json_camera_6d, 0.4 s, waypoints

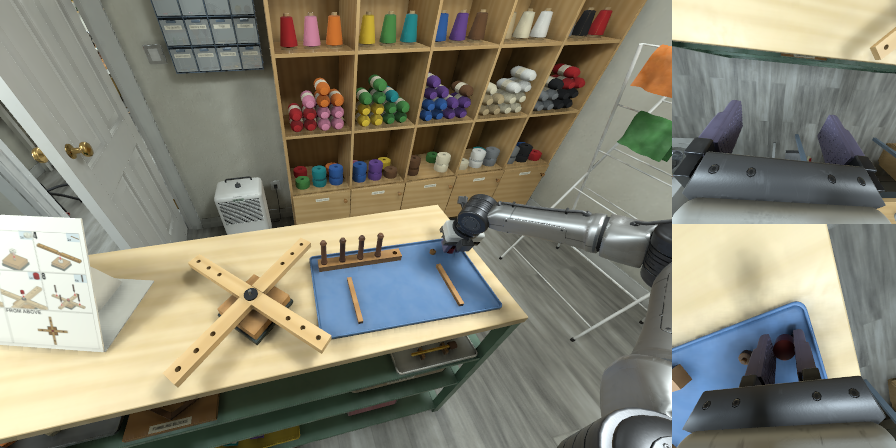R 344 64 797, 0 51 86, 100 0 0, 25. L -504 261 255, -3 52 85, 99 -9 9, 94. Base. Camera 1470, 0 -74 -67
{"right": {"position": [0.344, 0.064, 0.797], "rotation": [0.004, -0.860, 0.511, 1.000, 0.005, 0.000], "gripper": 0.025}, "left": {"position": [-0.504, 0.261, 0.255], "rotation": [-0.125, -0.849, 0.514, 0.992, -0.093, 0.087], "gripper": 0.094}, "base": [0.000, 0.000, 0.000]}

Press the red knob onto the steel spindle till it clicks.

{"right": {"position": [0.344, 0.059, 0.793], "rotation": [0.004, -0.860, 0.511, 1.000, 0.005, 0.000], "gripper": 0.001}, "left": {"position": [-0.504, 0.261, 0.255], "rotation": [-0.119, -0.849, 0.514, 0.993, -0.088, 0.085], "gripper": 0.094}, "base": [0.000, 0.000, 0.000]}
